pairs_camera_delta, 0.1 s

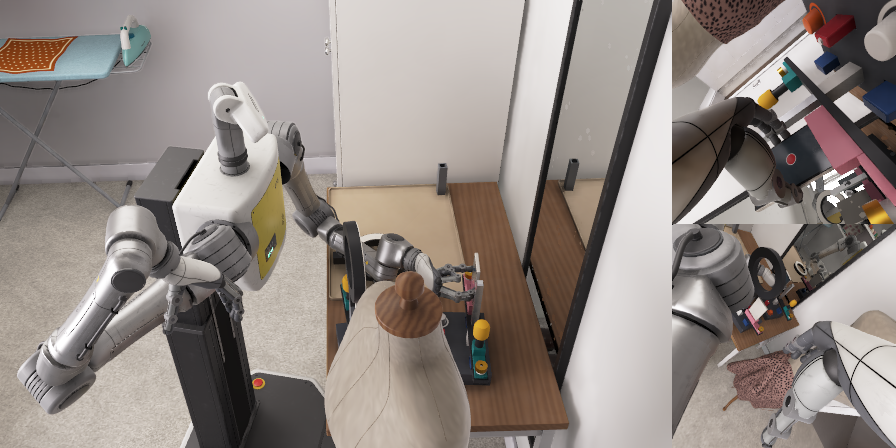R -246 168 1263, -5 88 48, 88 -19 43, 104, tips 9 -10 133, 25 112 135, 7 113 135, -11 113 131. L 350 151 1809, 100 0 -9, 7 -64 77, 66, tips 11 -7 134, 27 -88 135, 7 -89 135, -11 -46 60. Base. Camera 1515, -4 -76 -65

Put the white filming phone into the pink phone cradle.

R: position x=+0 y=+0 z=+0 thumb thumb_x=+0 thumb_y=+0 thumb_z=+0 index index_x=+0 index_y=+0 index_z=+0 middle middle_x=+0 middle_y=+0 middle_z=+0 ring ring_x=+0 ring_y=+0 ring_z=+0 | L: position x=+0 y=+0 z=+0 grip=-14 thumb thumb_x=+0 thumb_y=-10 thumb_z=-1 index index_x=-1 index_y=+4 index_z=+0 middle middle_x=-1 middle_y=+5 middle_z=-1 ring ring_x=+0 ring_y=+0 ring_z=+0 | base forward=+0 left=+0 turn_left=+0.0
